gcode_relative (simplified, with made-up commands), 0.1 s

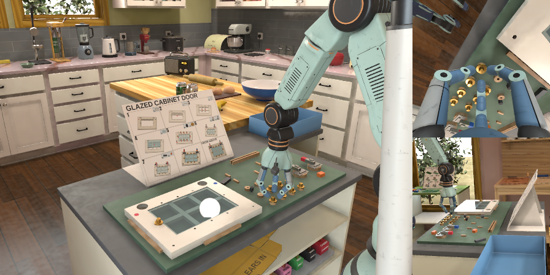R 346 -32 56, 0 1 -100, 100 10 0, 26, tips 0 -21 146, 18 10 146, -18 11 146. Base. Camera -227 728 586, 71 -60 -35, -64 -77 0

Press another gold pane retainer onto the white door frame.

G91 G1 X0.0 Y-0.2 Z-3.3 A0.0 B0.0 C0.0 S17.8
M100 (thumb) 0.0 2.0 0.0
M100 (index) -2.1 -1.0 0.0
M100 (middle) 2.0 -1.1 0.0
